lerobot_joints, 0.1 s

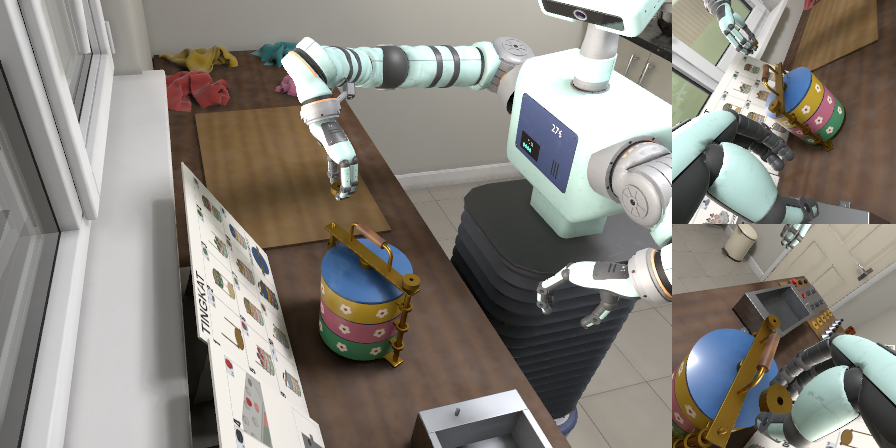R joints 101 20 -50 48 139 -104 -18, 552 77 290, 0 0 -100, -22 98 0, 21, tips 13 23 104, 18 56 105, 3 55 106. L joints -7 69 54 124 147 -114 19, 316 401 273, 6 -6 -100, -70 71 -9, 38, tips 13 -14 104, 18 -65 105, 4 -65 105. Torso joints 222. Base. Camera 777 778 796, -24 -75 -62, -96 26 5
{"right_j1.pos": 101.1, "right_j2.pos": 19.9, "right_j3.pos": -50.0, "right_j4.pos": 48.5, "right_j5.pos": 138.9, "right_j6.pos": -104.0, "right_j7.pos": -18.3, "right_grip.pos": 25, "right_thumb_x.pos": 13.2, "right_thumb_y.pos": 22.7, "right_thumb_z.pos": 104.1, "right_index_x.pos": 18.3, "right_index_y.pos": 56.3, "right_index_z.pos": 105.3, "right_middle_x.pos": 3.0, "right_middle_y.pos": 55.3, "right_middle_z.pos": 105.8, "left_j1.pos": -6.5, "left_j2.pos": 69.0, "left_j3.pos": 54.3, "left_j4.pos": 123.9, "left_j5.pos": 147.3, "left_j6.pos": -114.1, "left_j7.pos": 19.5, "left_grip.pos": 47, "left_thumb_x.pos": 13.0, "left_thumb_y.pos": -14.4, "left_thumb_z.pos": 104.3, "left_index_x.pos": 17.7, "left_index_y.pos": -64.7, "left_index_z.pos": 105.5, "left_middle_x.pos": 3.6, "left_middle_y.pos": -64.6, "left_middle_z.pos": 105.1, "t1.pos": 222.3, "forward.pos": 0.0, "left.pos": 0.0, "turn_left.pos": 0.0}

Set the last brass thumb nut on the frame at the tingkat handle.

{"right_j1.pos": 101.2, "right_j2.pos": 19.9, "right_j3.pos": -50.0, "right_j4.pos": 48.4, "right_j5.pos": 138.9, "right_j6.pos": -104.0, "right_j7.pos": -18.3, "right_grip.pos": 7, "right_thumb_x.pos": 13.9, "right_thumb_y.pos": 35.6, "right_thumb_z.pos": 100.4, "right_index_x.pos": 17.6, "right_index_y.pos": 47.5, "right_index_z.pos": 103.1, "right_middle_x.pos": 3.3, "right_middle_y.pos": 50.2, "right_middle_z.pos": 104.2, "left_j1.pos": -6.5, "left_j2.pos": 69.0, "left_j3.pos": 54.3, "left_j4.pos": 123.8, "left_j5.pos": 147.3, "left_j6.pos": -114.1, "left_j7.pos": 19.4, "left_grip.pos": 47, "left_thumb_x.pos": 13.1, "left_thumb_y.pos": -14.1, "left_thumb_z.pos": 104.4, "left_index_x.pos": 17.7, "left_index_y.pos": -64.6, "left_index_z.pos": 105.5, "left_middle_x.pos": 3.6, "left_middle_y.pos": -65.0, "left_middle_z.pos": 105.3, "t1.pos": 222.3, "forward.pos": 0.0, "left.pos": 0.0, "turn_left.pos": 0.0}
